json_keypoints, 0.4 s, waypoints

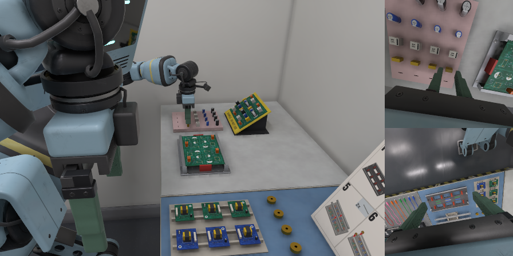R 317 -385 347, 0 0 -100, 0 100 0, 110. L 479 424 50, 1 0 -100, 0 -100 0, 29. Base. Camera 392 -643 570, 9 88 -47, 100 -10 1
{"right": {"points": [317.1, -384.6, 467.0, 317.2, -449.7, 347.1, 317.3, -319.7, 347.0]}, "left": {"points": [477.4, 424.4, 169.6, 478.5, 399.6, 49.7, 478.5, 448.7, 49.5]}, "base": [0.0, 0.0, 0.000]}

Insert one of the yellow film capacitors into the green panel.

{"left": {"points": [477.0, 423.5, 158.9, 478.2, 398.6, 39.0, 478.2, 447.7, 38.9]}, "base": [-0.1, 0.0, 0.000]}
